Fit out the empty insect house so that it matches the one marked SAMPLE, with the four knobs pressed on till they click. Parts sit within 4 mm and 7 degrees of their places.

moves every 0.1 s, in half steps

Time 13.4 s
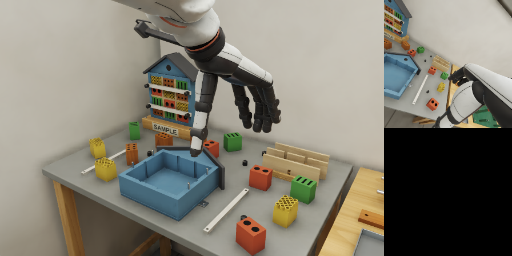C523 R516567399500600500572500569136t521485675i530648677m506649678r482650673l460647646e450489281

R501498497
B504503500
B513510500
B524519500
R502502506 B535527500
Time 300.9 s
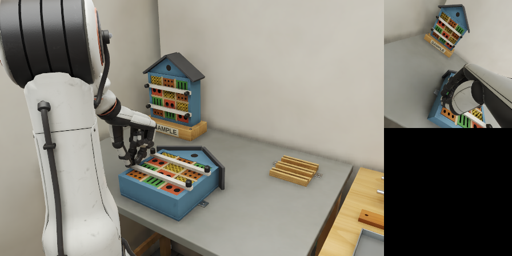C523 R453616465500600501557499582004t521551677i535575679m508578677r485561580l469559572e462513342

R502520496i496485494
R503522498
R503526498t503527491i495487495
R503528498
R502498499
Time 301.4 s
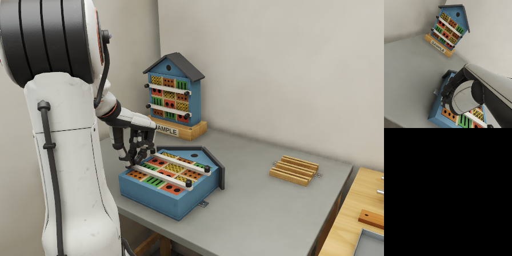C523 R453617465500600501557499582003t521551677i534574678m508577675r485561580l469559572e462513343

R502498496
R503502498500500500500
hold
hold
hold
R503500498
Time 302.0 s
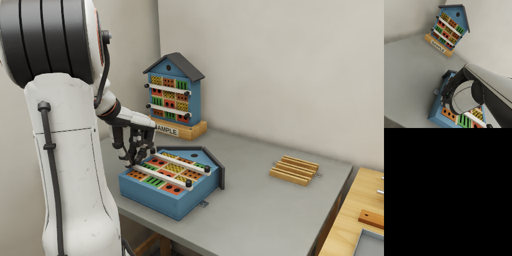C523 R453617465500600501557499582004t521551677i534575679m508577676r485561580l469559572e462513342

R502496496m500489495
R503494498
R503494498
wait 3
R503492498t501514496i498493497m500494497
Rt499500500i500499500m500499500l500500501
R503490498t500499500i500501500m500501500l500500501
R502488499t500499500i500501500m500502500l501500500
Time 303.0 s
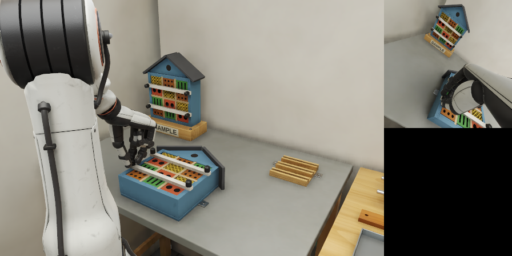C523 R454616465500600501557500582007t521549678i535577679m509579678r485562580l468559573e462513341

R502476499t500499499i499502499m500502499l501500500
R502460499t500498499i499502499m500502499
R502442496t500493499i499512499m500508500r501497504l501498503
R506424494t500489500i500516500m500514501r500498504l501497505
R514408488t500486500i500518500m500518501r500497509l501498508
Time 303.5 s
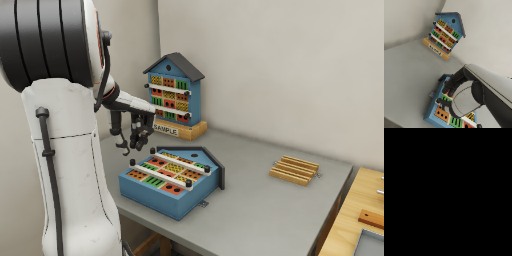C523 R454603465500600501557499582024t521543677i533588678m509588677r486559583l469557575e463513337

R523400480t500485500i500516500m500519501r500499506l501499505
R539408464t500486500i500514500m500515501r500499503
R555424449t501491500m500508500r500500503l501500502
R570454436m500502500l501500502
R577482431t500499500r500500503l500500502
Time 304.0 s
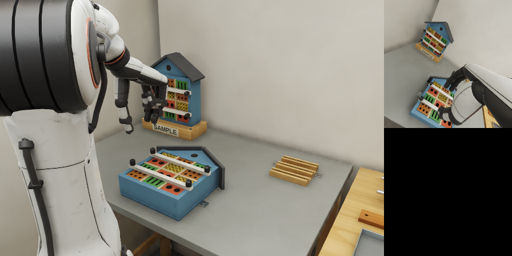C523 R464583456500600501557499582061t521525677i534607678m509608678r486558589l470556581e466514320

R571498437r500500503l500500503
R561502447
R544506461r500499502
R528506474
R514504488
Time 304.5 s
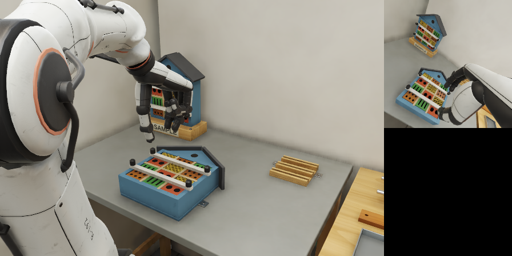C523 R480583441499600501557499582061t521525677i534608678m509608678r486557594l469556585e463518307

hold
hold
hold
hold
hold
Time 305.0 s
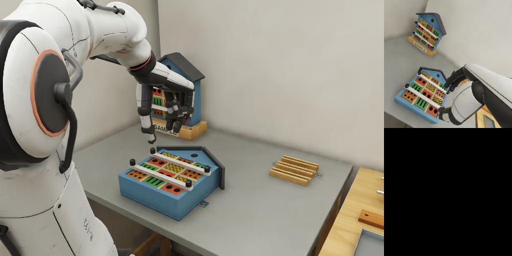C523 R480583441500600501557499582061t521525677i534608678m509608678r486557594l469556585e463518307

hold
hold
hold
hold
hold
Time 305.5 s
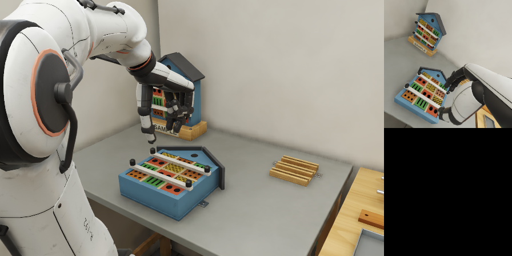C523 R480583441500600501557499582061t521525677i534608678m509608678r486557594l469556585e463518307

done
